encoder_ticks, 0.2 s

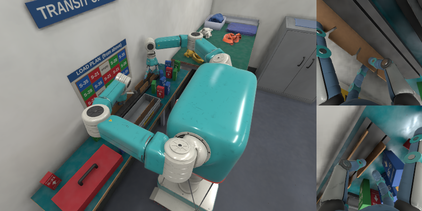R joints 69 66 -64 88 -89 91 44, 497 -364 74, -7 0 -100, -99 14 7, 22, tips 0 -18 123, 95 0 110, 0 18 123, -95 0 110. L joints 89 21 -81 79 -112 77 -101, 542 -1 61, 37 -1 -93, -93 1 -37, 0, tips 0 7 123, 96 0 109, 0 -7 124, -96 0 109. Torso joints 428. Base. Camera -2 472 744, 33 -60 -73, -88 -47 -2
2831,2801,1323,3050,1033,3085,2545,22,0,-18,123,95,0,110,0,18,123,-95,0,110,3059,2285,1131,2945,775,2920,896,0,0,7,123,96,0,109,0,-7,124,-96,0,109,428,0,0,2048

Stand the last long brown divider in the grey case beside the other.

2825,2798,1321,3048,1029,3078,2544,22,0,-17,123,97,0,108,0,18,123,-97,0,108,3078,2302,1173,2970,800,2967,890,1,0,-4,116,91,0,112,0,9,113,-92,0,112,433,0,0,2048
